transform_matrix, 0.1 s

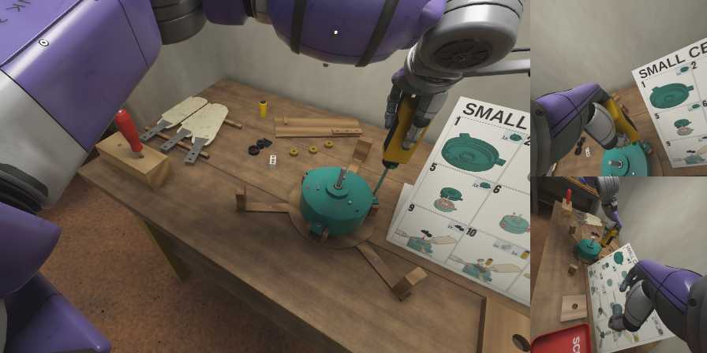R 463 -332 321, 0 0 -100, 61 79 0, 16, tips 17 25 106, 17 69 108, 6 44 74, -10 40 66. L 581 27 229, 2 -7 -100, -96 -27 -1, 36, tips 15 -19 125, 20 -71 126, 4 -70 125, -12 -66 122. Base. Head 32 47. Camera 161 43 490, 58 36 -73, 53 -85 0
right matrix: -0.792 0.610 0.003 0.463 0.610 0.792 0.001 -0.332 -0.002 0.002 -1.000 0.321; gripper: 0.016; thumb: 0.017 0.025 0.106; index: 0.017 0.069 0.108; middle: 0.006 0.044 0.074; ring: -0.010 0.040 0.066
left matrix: 0.266 -0.964 0.025 0.581 -0.961 -0.267 -0.066 0.027 0.070 -0.007 -0.998 0.229; gripper: 0.036; thumb: 0.015 -0.019 0.125; index: 0.020 -0.071 0.126; middle: 0.004 -0.070 0.125; ring: -0.012 -0.066 0.122
base: 0.000 0.000 0.000
head: 0.564 0.819

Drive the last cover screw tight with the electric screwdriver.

right matrix: -0.792 0.610 0.003 0.463 0.610 0.792 0.002 -0.332 -0.002 0.004 -1.000 0.322; middle: 0.006 0.043 0.074
left matrix: 0.686 -0.725 0.053 0.581 -0.724 -0.688 -0.046 0.029 0.070 -0.007 -0.998 0.230; gripper: 0.021; thumb: 0.016 -0.046 0.118; index: 0.020 -0.055 0.122; middle: 0.005 -0.062 0.123; ring: -0.011 -0.062 0.121
